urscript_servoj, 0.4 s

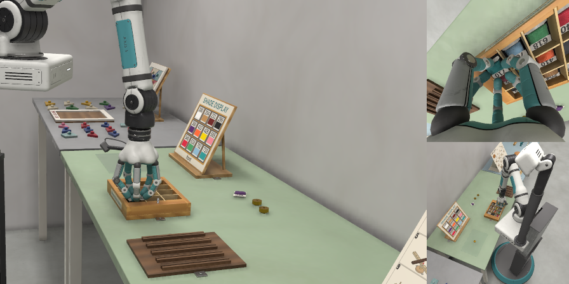R joints 29 48 120 0 12 -49, 422 -197 912, 0 0 -100, 94 34 0, 32, tips 0 -26 145, 23 -8 146, 14 19 146, -14 19 146, -22 -7 146. Torso joints 878. Base. Camera 557 -1706 1394, 4 98 -21, 100 -3 6
servoj([0.5012, 0.8397, 2.0925, 0.0069, 0.2102, -0.8509])
rq_move(204)
set_thumb([0.000, -0.026, 0.145])
set_index([0.023, -0.008, 0.146])
set_middle([0.014, 0.019, 0.146])
set_ring([-0.014, 0.019, 0.146])
set_little([-0.022, -0.007, 0.146])
set_torso([0.878])
set_base([0.000, 0.000, 0.0000])

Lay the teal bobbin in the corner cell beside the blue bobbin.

servoj([0.5020, 0.8476, 2.0889, 0.0080, 0.2051, -0.8528])
rq_move(227)
set_thumb([0.000, -0.024, 0.145])
set_index([0.016, -0.005, 0.143])
set_middle([0.011, 0.014, 0.144])
set_ring([-0.010, 0.013, 0.143])
set_little([-0.015, -0.005, 0.143])
